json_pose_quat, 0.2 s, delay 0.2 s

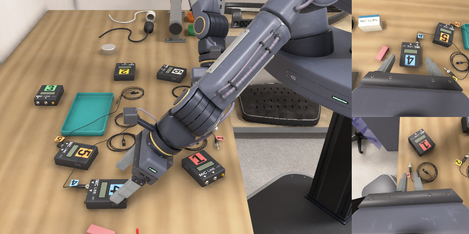R 411 -125 59, 33 49 -80, 84 -55 0, 17. L 708 -86 52, 54 -40 -74, -61 -80 -1, 83. Camera 943 403 586, -50 -64 -58, -79 61 0
{"right": {"position": [0.411, -0.125, 0.059], "rotation": [0.147, -0.836, -0.451, -0.276], "gripper": 0.017}, "left": {"position": [0.708, -0.086, 0.052], "rotation": [0.111, 0.884, -0.299, 0.341], "gripper": 0.083}}

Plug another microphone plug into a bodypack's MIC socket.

{"right": {"position": [0.413, -0.122, 0.044], "rotation": [0.130, -0.848, -0.453, -0.245]}, "left": {"position": [0.712, -0.089, 0.089], "rotation": [0.111, 0.884, -0.300, 0.340]}}
